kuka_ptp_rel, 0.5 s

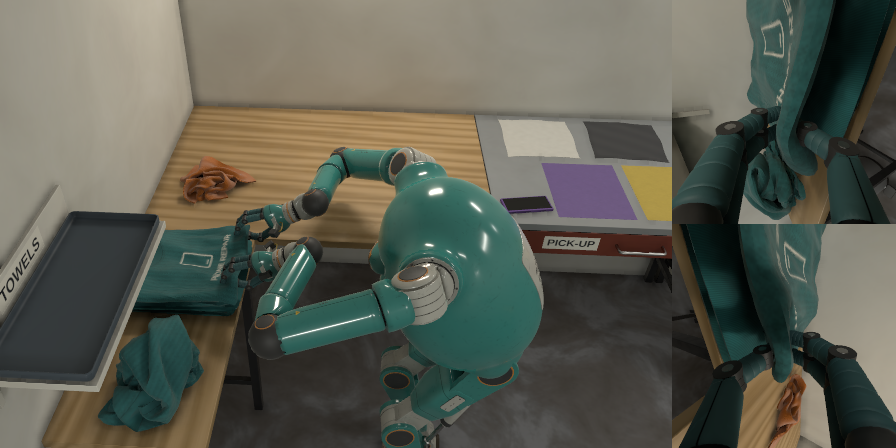R joints 62 60 -43 139 8 -89 74, 543 -175 892, 89 2 -46, 46 1 89, 3, tips 0 -10 147, 12 10 147, -12 10 147. L joints 98 38 -78 123 12 -104 99, 548 11 889, 89 0 -45, -45 0 -89, 2, tips 0 12 146, 12 -8 148, -12 -7 147. Torso joints 385. Base. Camera 213 1228 2074, 4 -77 -63, -100 -5 0

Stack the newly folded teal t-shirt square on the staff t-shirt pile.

R: PTP_REL {A1 -4.47, A2 0.05, A3 -2.03, A4 0.19, A5 -5.91, A6 2.39, A7 1.58}
R: GRIP(0.0)
L: PTP_REL {A1 -1.84, A2 -1.92, A3 -3.76, A4 -0.79, A5 -4.30, A6 -0.32, A7 2.56}
L: GRIP(0.0)
